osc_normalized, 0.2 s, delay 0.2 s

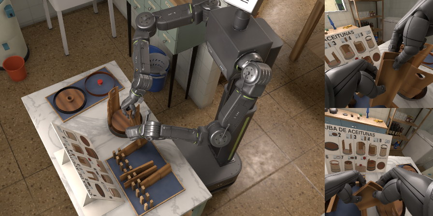R 557 38 271, -11 40 -91, 87 -40 -28, 0, tips 13 31 104, 20 44 105, 5 43 105, -8 34 48, -18 34 44. L 557 76 219, -28 -51 -82, -96 22 19, 10, tips 11 -27 104, 20 -49 105, 5 -50 105, -8 -36 47, -18 -35 43. Base. Camera 836 906 1637, -26 -52 -82, -92 38 6

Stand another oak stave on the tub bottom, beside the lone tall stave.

[0.000, 0.000, 0.000, -0.001, 0.001, 0.007, 1.00, 0.000, 0.000, 0.000, 0.000, 0.000, 0.000, 0.000, 0.000, 0.000, 0.000, 0.000, 0.000, 0.000, 0.000, 0.000, 0.018, 0.035, 0.052, 0.000, 0.000, 0.000, 0.46, 0.002, -0.007, 0.000, 0.000, 0.000, 0.000, 0.000, 0.000, 0.000, 0.000, 0.000, 0.007, 0.005, 0.007, 0.010, 0.000, 0.000, 0.000]
